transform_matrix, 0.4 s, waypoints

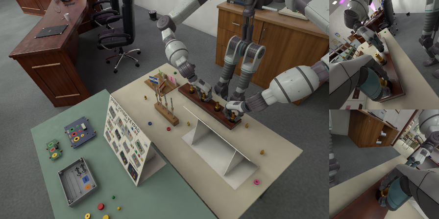R 481 115 59, 1 -1 -100, -38 92 -1, 17, tips 21 36 153, 34 73 155, 9 74 154. L 478 364 59, 1 -1 -100, -18 98 -1, 19, tips 23 -36 153, 34 -75 155, 10 -75 154. Base. Camera 1161 815 1017, -31 -61 -73, -80 58 -14
right matrix: -0.924 -0.383 0.005 0.481 -0.383 0.924 -0.012 0.115 0.000 -0.013 -1.000 0.059; gripper: 0.017; thumb: 0.021 0.036 0.153; index: 0.034 0.073 0.155; middle: 0.009 0.074 0.154
left matrix: -0.984 -0.180 0.014 0.478 -0.180 0.984 -0.006 0.364 -0.012 -0.009 -1.000 0.059; gripper: 0.019; thumb: 0.023 -0.036 0.153; index: 0.034 -0.075 0.155; middle: 0.010 -0.075 0.154
base: 0.000 0.000 0.000

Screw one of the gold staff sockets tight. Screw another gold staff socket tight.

right matrix: -0.976 0.218 0.007 0.479 0.218 0.976 -0.011 0.115 -0.009 -0.009 -1.000 0.058; gripper: 0.002; thumb: 0.024 0.047 0.151; index: 0.033 0.067 0.153; middle: 0.009 0.070 0.152
left matrix: -0.917 0.400 0.009 0.478 0.400 0.917 -0.002 0.364 -0.009 0.002 -1.000 0.059; gripper: 0.004; thumb: 0.022 -0.047 0.150; index: 0.033 -0.068 0.153; middle: 0.009 -0.070 0.152
